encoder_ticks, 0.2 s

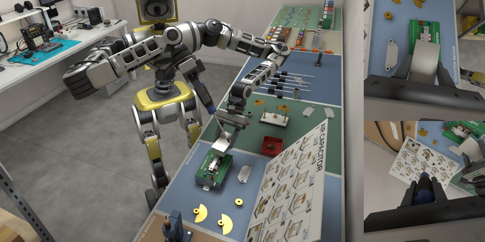R joints 97 24 -75 118 -116 90 16, 446 3 350, 63 23 -74, -77 32 -55, 33. L joints 59 56 -83 123 -121 48 12, 400 98 97, 31 -50 -81, -85 -53 0, 53. Torso joints 445. Base. Camera 1045 -276 772, -76 25 -60, 37 93 -7
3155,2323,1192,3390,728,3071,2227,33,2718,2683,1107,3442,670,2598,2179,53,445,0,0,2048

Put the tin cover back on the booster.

3155,2323,1192,3391,728,3071,2227,24,2708,2572,1131,3395,567,2660,2328,43,445,0,0,2048
